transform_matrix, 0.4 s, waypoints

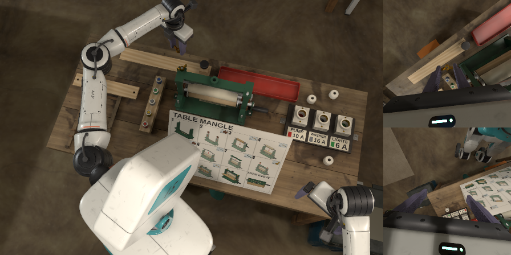R 393 -310 1150, 0 0 -100, 0 100 0, 128. L 565 437 952, 0 0 -100, 6 -100 0, 39. Base. Camera 94 -146 2214, 21 24 -95, 70 -71 -3
right matrix: -1.000 0.000 0.000 0.393 0.000 1.000 -0.001 -0.310 0.000 -0.001 -1.000 1.150; gripper: 0.128
left matrix: 0.998 0.059 0.003 0.565 0.059 -0.998 -0.002 0.437 0.003 0.002 -1.000 0.952; gripper: 0.039
base: 0.000 0.000 0.000

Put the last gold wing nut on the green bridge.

right matrix: -1.000 0.000 0.000 0.393 0.000 1.000 0.000 -0.310 0.000 0.000 -1.000 1.150
left matrix: 0.876 0.482 0.003 0.583 0.482 -0.876 -0.006 0.330 0.000 0.007 -1.000 1.015; gripper: 0.029
